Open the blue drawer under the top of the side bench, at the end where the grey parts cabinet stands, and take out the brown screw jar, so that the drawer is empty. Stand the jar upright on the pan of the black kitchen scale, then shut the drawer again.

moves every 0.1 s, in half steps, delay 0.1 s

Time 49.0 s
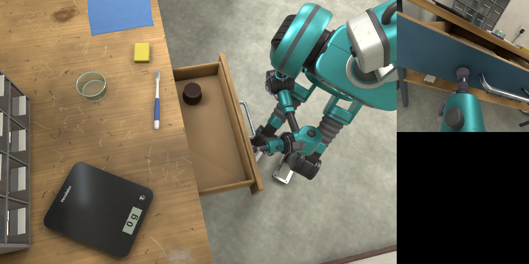C569 R549706315402500481485440579040e588729389

R500464500e500468500
R500454500e501464496
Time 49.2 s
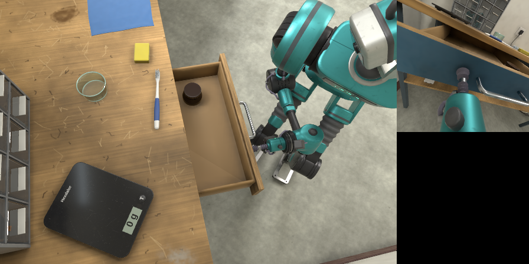C569 R549702315402500481485440579040e587726389

R498448499e502464494
R500454500499500502500e501464496
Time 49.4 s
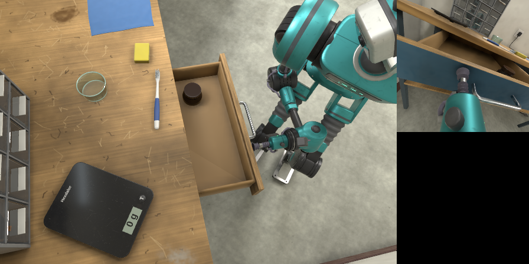C569 R549695315402500481485440579040e588720388

R500460500e500464500
R500460500e498464499
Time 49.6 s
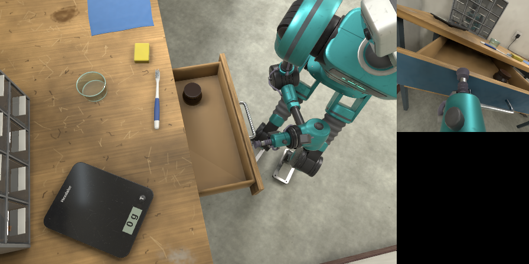C569 R549690315402499481486440579040e588716388

R500460500e499464497
R500462500e498464499
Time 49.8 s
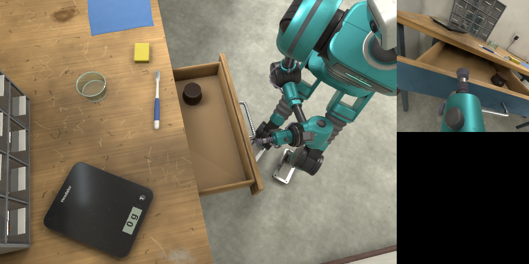C569 R549685315402499481486440579040e588712388

R500462500e498462499
R500458500e501460498
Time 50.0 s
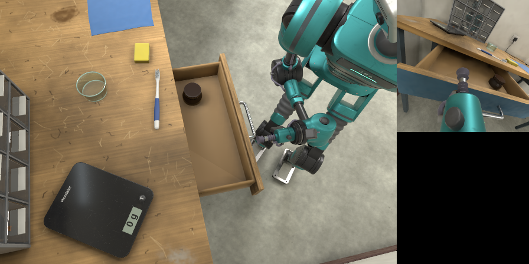C569 R549681315402499481486440579040e587708388

R500460500e500460500
R500462500e497460501
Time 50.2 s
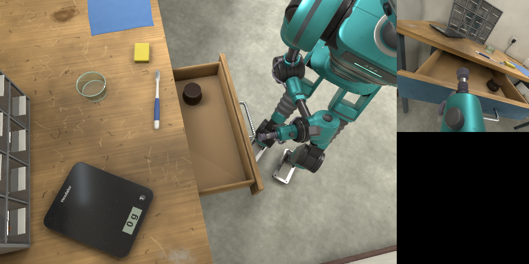C569 R549676315402499481486440579040e587703388

R500460500e498458499
R500460500e497458501
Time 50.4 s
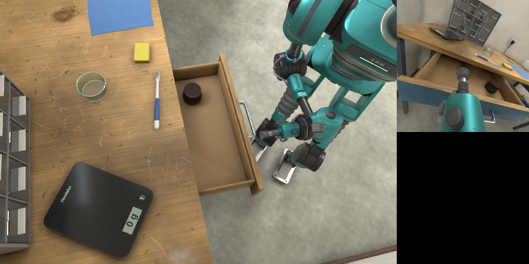C569 R549672315402499481486440579040e587699388

R500470500e497458503
R500484500501500498500e498462508
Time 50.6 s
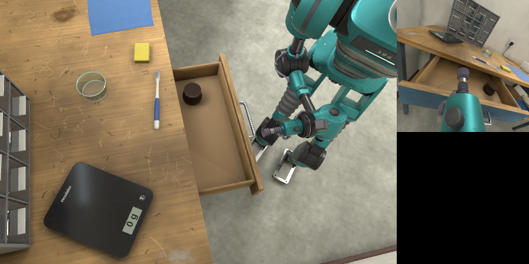C569 R549668315402499481486440579040e587694388

Re500478506
R500502500
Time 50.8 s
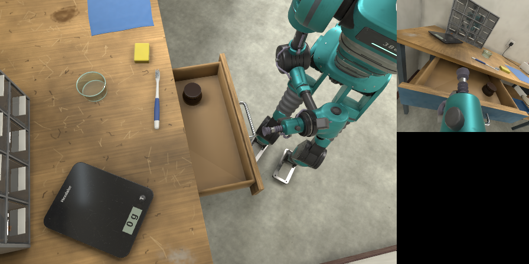C569 R549667315402500481485440579040e587692388

hold
R500496500500500500500
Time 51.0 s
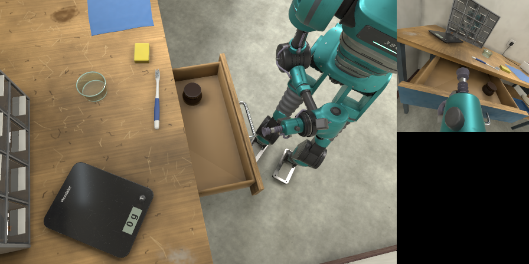C569 R549668315402500482485440579040e587691389

hold
R498500499501498498500
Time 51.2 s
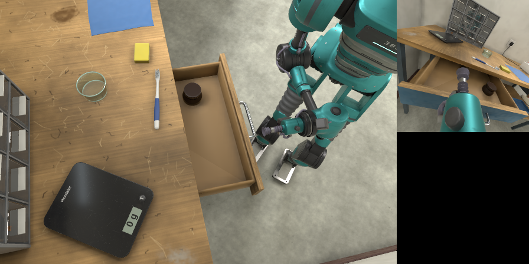C569 R549668315402500482485440579040e587691389

R480510502501492490500
R456522505501484477500
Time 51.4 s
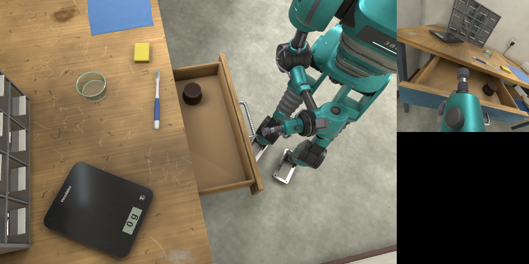C569 R547669315402504479481440578040e586691390

R445528508501480471500
R445530508501478471500
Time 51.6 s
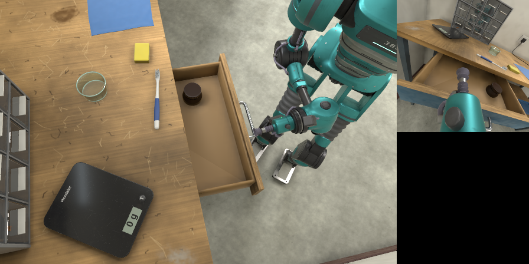C569 R541672315405515471468443576040e584691394

R445532508503480472500
R448532506503480470500
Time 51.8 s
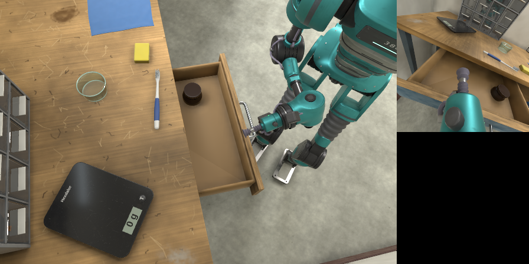C569 R534676316410525464456446572040e581691397

R449532507504482468500
R451532509503482470500e457496522
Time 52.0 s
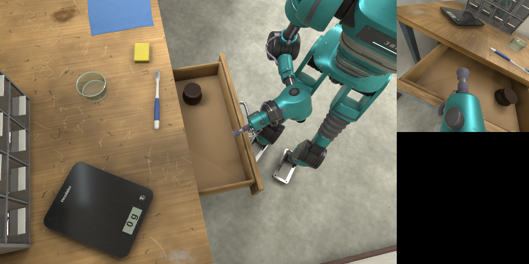C569 R528680317417536459445451568040e578690400

R451532509503482470500e430490528
R453532510506484468500e410482532
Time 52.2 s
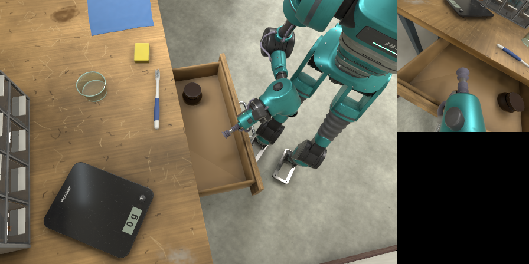C569 R523683318424546453435457563040e570690403

R457532511507486466500e408474532
R460532513509488465500e416468532
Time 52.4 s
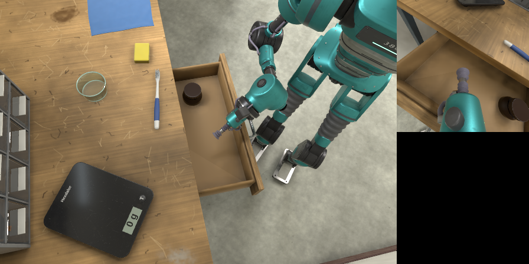C569 R518687319433556451427464558040e560687407

R464530516511488466500e421462529
R467528517511490466500e424458528
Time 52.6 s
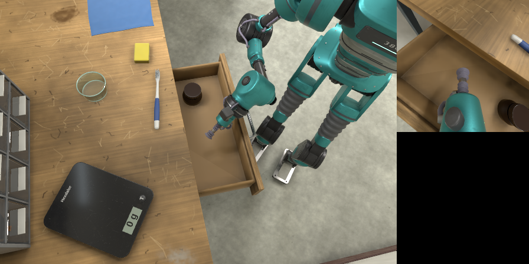C569 R514690321444566451420471553040e551683410

R472524521513492466500e428454528
R475518526515494467500e440456523
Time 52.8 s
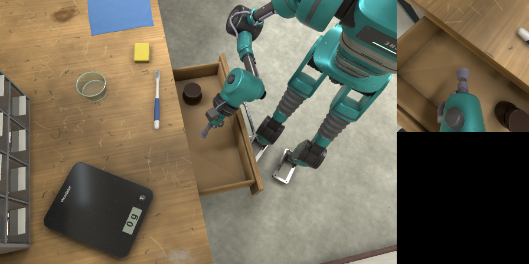C569 R510693323454575452415479549040e543677413

R480514531515496467500
R483508534517496468500
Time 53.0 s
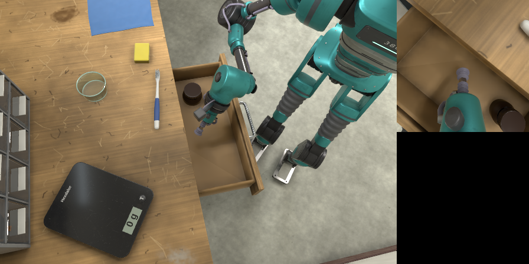C569 R508695326465583456413487547040e538673415

R487500542519496468500
R489496549519498468500
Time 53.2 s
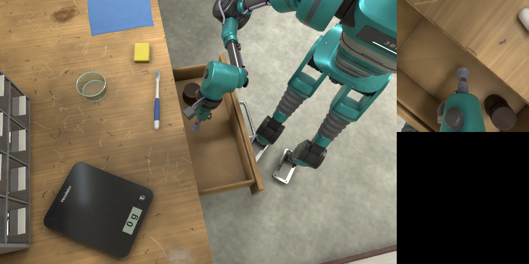C569 R506695331476589462411495545040e534669417

R491492560520500469500e478464524
R492486571524502472500e485464529
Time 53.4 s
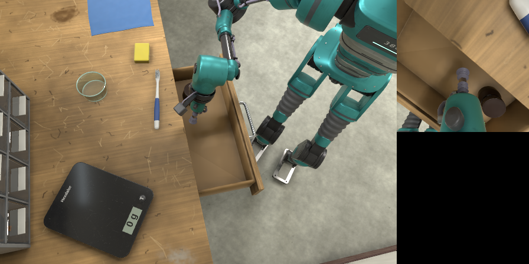C569 R505694337486594469411502545040e531665420

R496486585524504476500e497464537
R501488595524506483500
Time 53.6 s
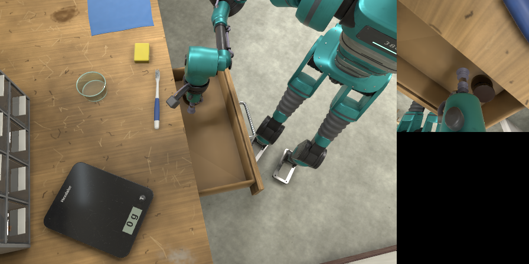C569 R504692347495597478412506546040e531661424

R515488599522508490500e521460559
R527488595520508496500e530458564
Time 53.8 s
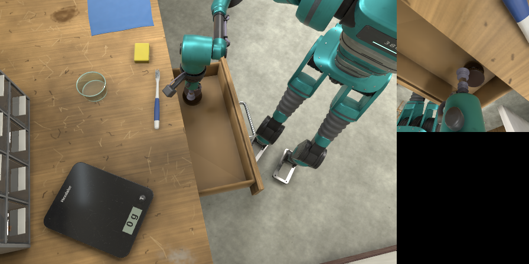C569 R505691358498599486413505549040e533657431

R521492559513504500500e523472541
Re508488515
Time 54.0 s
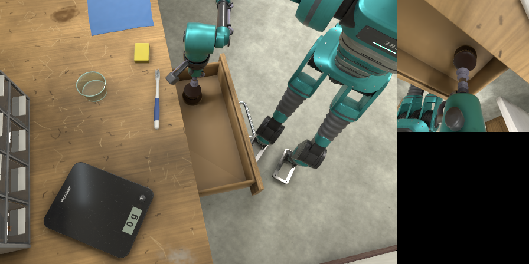C569 R508690365498600491414503551040e536653436

hold
hold
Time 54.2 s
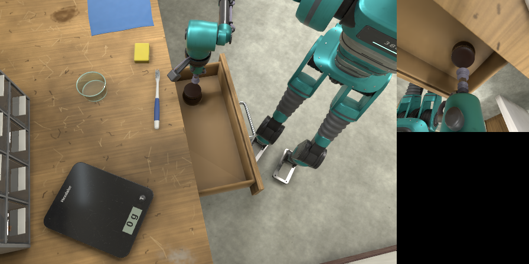C569 R508690365498600492414503551040e536653436

R497524501500500500460
R496546501
